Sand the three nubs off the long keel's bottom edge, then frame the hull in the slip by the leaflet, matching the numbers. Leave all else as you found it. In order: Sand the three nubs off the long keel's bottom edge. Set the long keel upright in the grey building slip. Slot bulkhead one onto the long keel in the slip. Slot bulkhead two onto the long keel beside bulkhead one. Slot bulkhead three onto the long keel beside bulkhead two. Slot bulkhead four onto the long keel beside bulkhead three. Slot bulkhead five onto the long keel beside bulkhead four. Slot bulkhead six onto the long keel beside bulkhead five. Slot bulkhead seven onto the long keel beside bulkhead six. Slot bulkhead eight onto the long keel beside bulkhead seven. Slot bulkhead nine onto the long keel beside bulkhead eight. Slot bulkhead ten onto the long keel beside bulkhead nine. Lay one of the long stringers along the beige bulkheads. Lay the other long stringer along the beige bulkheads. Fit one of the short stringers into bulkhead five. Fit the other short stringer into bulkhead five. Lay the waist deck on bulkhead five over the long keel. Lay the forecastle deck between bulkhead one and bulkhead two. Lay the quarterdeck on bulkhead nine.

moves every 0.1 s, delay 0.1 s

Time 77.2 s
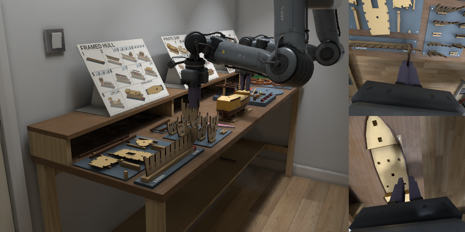C516 R585585654500600499586500449016e657535600 L515576529500600501555499584004e577531474

L495520491
L498521497
L499514500500500501500
hold
hold
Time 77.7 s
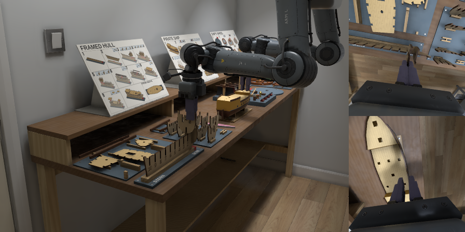C516 R585585654500600500586500449016e657535600 L514583528500600500552500585004e581533480

hold
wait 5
L501501499500499500500
L502504499
L502510499
L501514500
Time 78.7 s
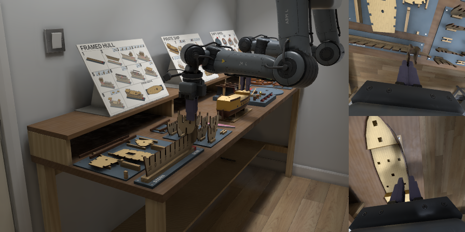C516 R585585654500600499586500449016e657535600 L514584528500600500551500586004e583534482

L501513500
L500510500
L500508500
L500509500
L500512500
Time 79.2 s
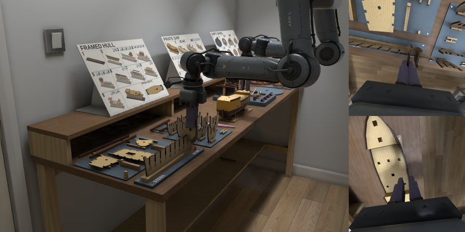C516 R585585654500600500586500449016e657535600 L515591528500600500551500586004e587535488

L499514500
L500512500
L500508500
L500504500499500500500
hold
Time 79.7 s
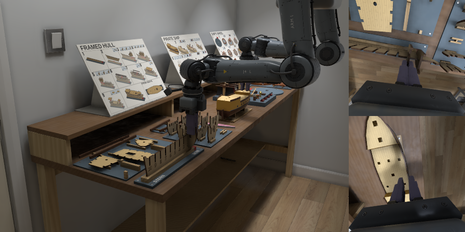C516 R585585654500600500586500449016e657535600 L515597528500600500551500586004e590536495

hold
hold
L500500500500500500512
hold
hold
hold
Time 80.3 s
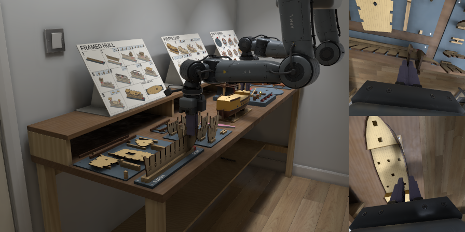C516 R585585654500600499586500449016e657535600 L515597528500600500551500586016e590536494

hold
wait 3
L499486500
L499473501
L498472505500505500500
L498478512501511500500
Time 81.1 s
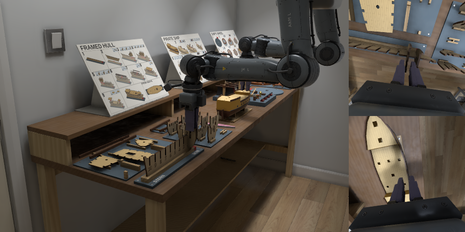C516 R584585653500600499586500449016e657535600 L514588529499600499554501584016e583535484

L498487516501515499500
L497495518500517499500
L495501523500518500500
L494504527500518500500
L495503525500518500500
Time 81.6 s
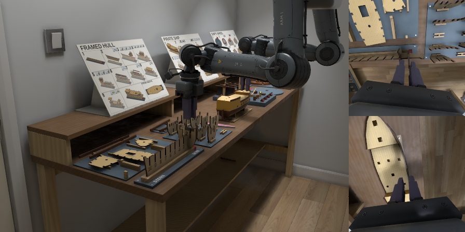C516 R585585654500600500586500449016e657535600 L512585540500600500578500563016e576536486

L496503518500518500500
L497503515500518500500
L497503515501518500500
L497503514501518500500
L497504515500518500500
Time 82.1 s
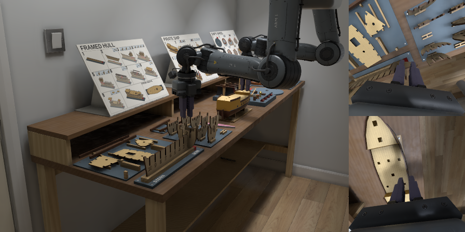C516 R585585654500600500586500449016e657535600 L510587548500600500594500535016e575537493

L497503516500518500500
L497504517500518500500
L496504517500518500500
L496504518500518500500
L496504518501518500500
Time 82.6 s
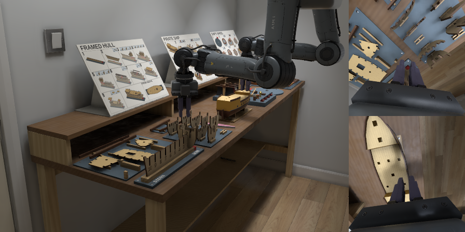C516 R585585654500600500586500449016e657535600 L508589558500600499600500501016e572538500

L496505518501518500500
L497505518500518500500
L496504519500518501500
L496504519500518500500
L497505518500517500500
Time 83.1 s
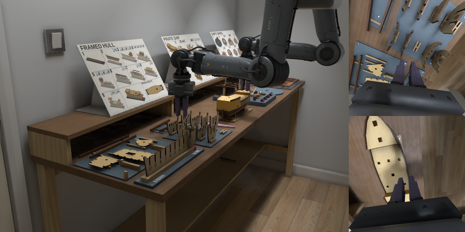C516 R585585654500600500586500449016e657535600 L506592568500600500594500466016e570538508

L497503514500514500500
L498502509500510500500
L499501505
L500501501501501500500
hold
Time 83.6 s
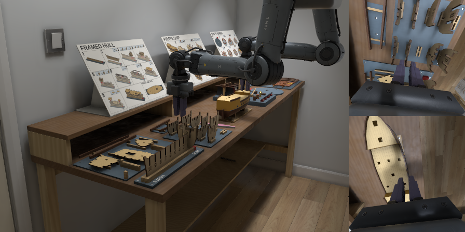C516 R585585654500600500586500449016e657535600 L505593574500600500586500449016e569538512

L500500500
hold
hold
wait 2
L500509500
L500519500
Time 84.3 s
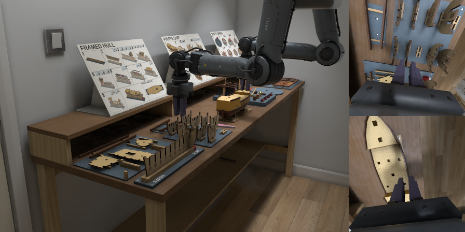C516 R584585654500600499586500449016e657535600 L505595574500600500586500449016e570538513

L501523500499501500500
L500522500
L499519500
L500516500
L500509499
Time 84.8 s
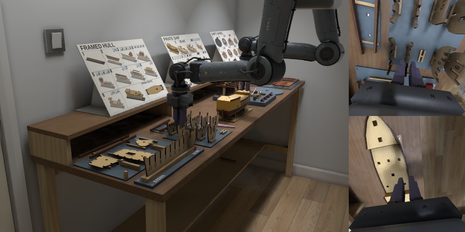C516 R585585654500600500586500449016e657535600 L505606574500600499585499448016e572538516

hold
L500500500
hold
L500500500500500500484
hold
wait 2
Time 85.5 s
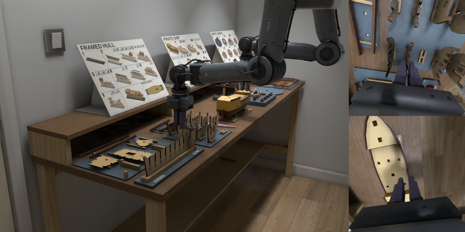C516 R585585654500600499586500449016e657535600 L505607573500600499585500448005e572538516

hold
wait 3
L500486498
L500473496500498500500
L501474490500492500500
L502481485500485500500
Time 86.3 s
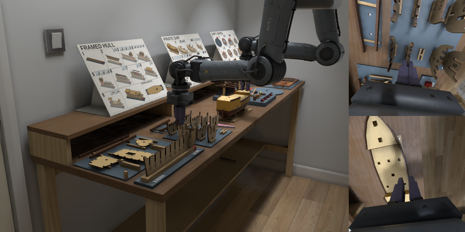C516 R584585654500600499586500449016e657535600 L505599572500600500587500451004e571538512

L503485481500482500500
L503487479500481500500
L502487478500481499500
L502487478499481499500
L502487478499481500500
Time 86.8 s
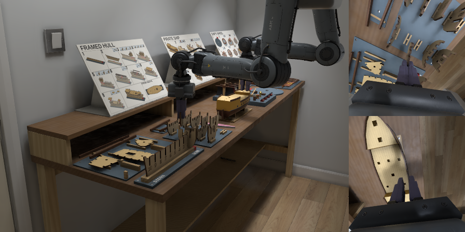C516 R585585654500600499586500449016e657535600 L507590560500600500599500487004e572538502

L502488478500481500500
L503488478500481500500
L503488479500481500500e502497482
L502489480500481500500e502497484
L502490481499482500500e500497484
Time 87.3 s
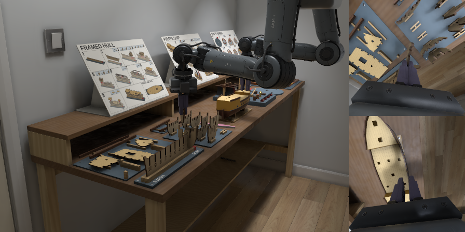C516 R585585654500600499586500449016e657535600 L508583548500600500597500524004e573537492

L502491481499482499500e499496484
L502492481500481499500e499496485
L502491480500481500500
L503491477500481500500
L503492474500481500500
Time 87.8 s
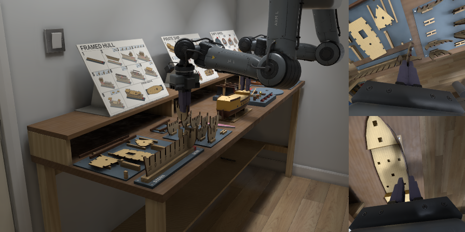C516 R585585654500600499586500449016e657535600 L509578537501600500582500557004e573534483

L503495474500481500500
L502498476499481500500
L502502480499482500500
L502508482500484500500
L502514485500486500500
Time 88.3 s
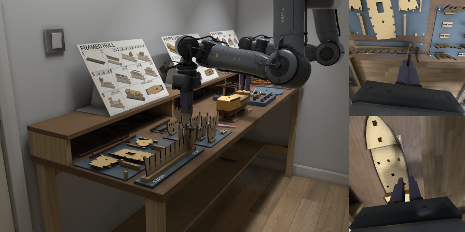C516 R584585654500600499586500449016e657535600 L510578525501600500560500580004e578533477

L501520490
L500523495500498500500
L501515499
hold
L499500499
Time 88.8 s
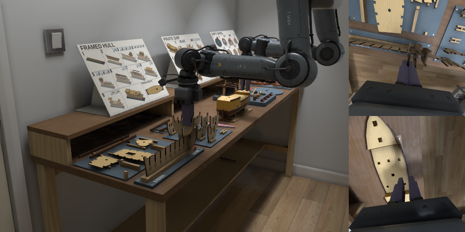C516 R585585654500600500586500449016e657535600 L511587521501600500551499586004e583534484

hold
hold
hold
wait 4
L500504501
L501508501
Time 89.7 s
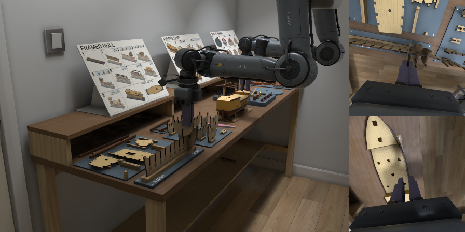C516 R585585654500600499586500449016e657535600 L511587521501600500551500586004e584535485

L501512501
L500515499
L500513500
L500510500
L500508500499500501500
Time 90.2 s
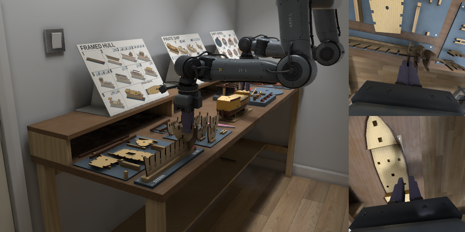C516 R585585654500600500586500449016e657535600 L511593522501600500551499586004e587536493

L500509500
L500512500
L500514500
L500512500
L500508500
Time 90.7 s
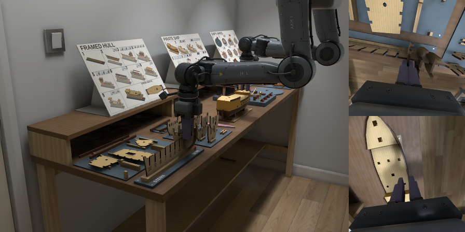C516 R585585654500600500586500449016e657535600 L511600522500600500551500586004e590537502

L500504500
hold
hold
L500500500500500499512
hold
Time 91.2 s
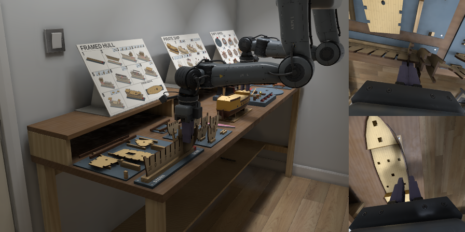C516 R585585654500600500586500449016e657535600 L511601522501600499551500586004e590537503

L500501500500500500500
hold
hold
hold
hold
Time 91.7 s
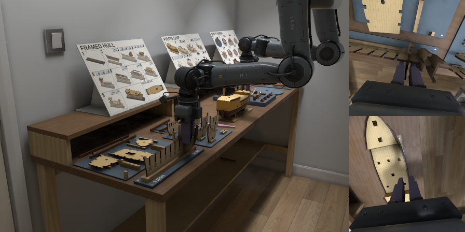C516 R585585654500600499586500449016e657535600 L511601522501600499551500586016e590537503

hold
L499485500
L499469501
L499461503500502500500
L501462511500504500500
L501476521500510500500
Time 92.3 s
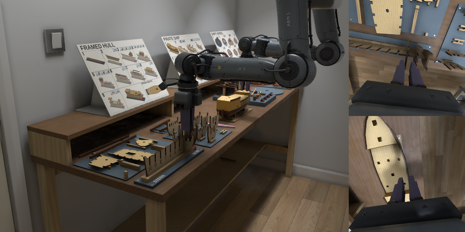C516 R585585654500600499586500449016e657535600 L511586524500600499554501584016e581534482

L501491528501516499500
L501500533501519499500
L500503534500519500500
L499504535500519500500
L499504535500519500500
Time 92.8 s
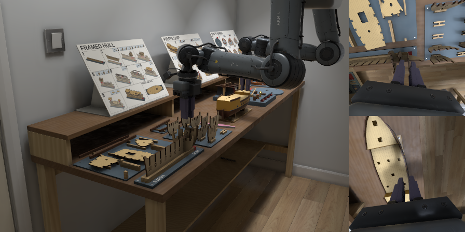C516 R585585654500600500586500449016e657535600 L511585543500600499581500558016e573536487

L500504535501519500500
L500504535501519500500
L500505535500519500500
L500504534500519500500
L500504535501519500500
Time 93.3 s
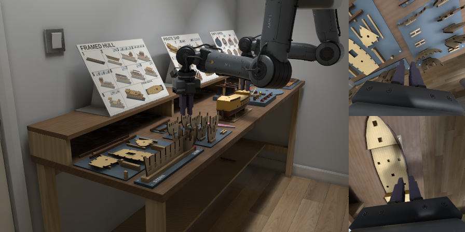C516 R584585654500600500586500449016e657535600 L511588561500600499596500528016e568538498

L500504535501519500500
L500504535500518500500
L500504535500518500500
L499504534501519500500
L500504534501519500500
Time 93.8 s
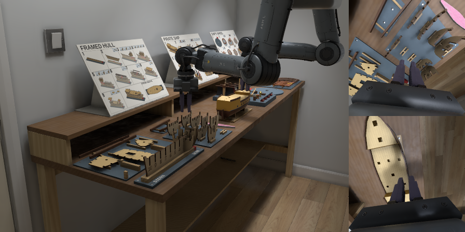C516 R585585654500600500586500449016e657535600 L511590580500600499600500492016e565538512

L500504534500519500500
L500504535500519500500
L500504535501518500500
L500504533501517500500
L499503526500514501500
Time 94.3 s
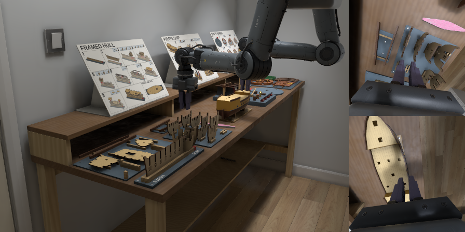C516 R585585654500600500586500449016e657535600 L511593599500600500591500458016e562535528

L500502519500511500500
L500501510501506500500
hold
hold
hold
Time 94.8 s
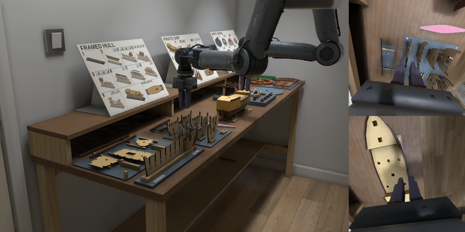C516 R585585654500600499586500449016e657535600 L510593604499600500586500449016e562534531

hold
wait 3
L500510499
L500519499
L501522500
L500522500500501500500
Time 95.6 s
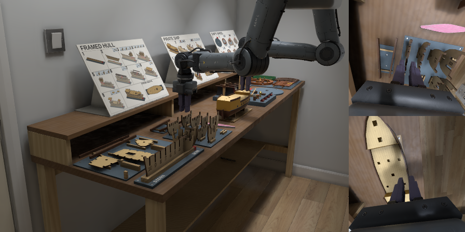C516 R585585654500600500586500449016e657535600 L510600604500600500586500449016e563534533

L500520500
L500516500500500500500
L499509500
hold
hold
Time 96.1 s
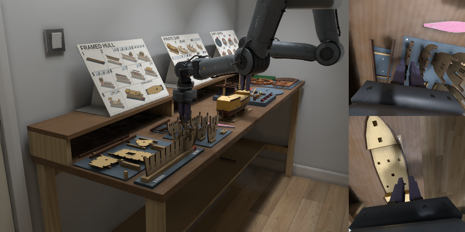C516 R585585654500600500586500449016e657535600 L510607604500600500586500448016e564533535

hold
L501500500500500500484
hold
L500500500
hold
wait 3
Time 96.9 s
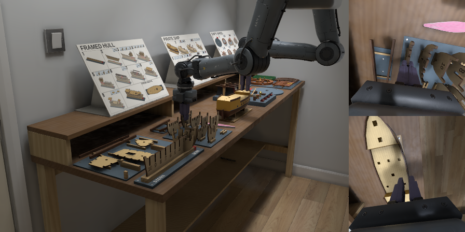C516 R585585654500600499586500449016e657535600 L510607604500600500586500448004e564534535

hold
L500487499
L500475496500499500500
L499472485500493500500
L499475475499487499500
L499477468499484499500
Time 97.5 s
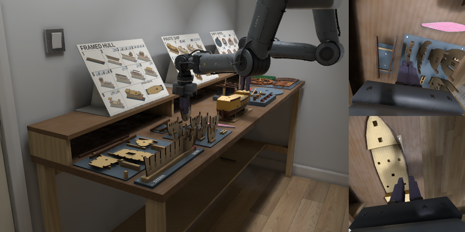C516 R585585654500600499586500449016e657535600 L510595598500600500590500457004e563536528

L499478466500483500500
L499480465500482500500
L499481465499482499500
L498482464499482499500e498501469
L499484463499482500500
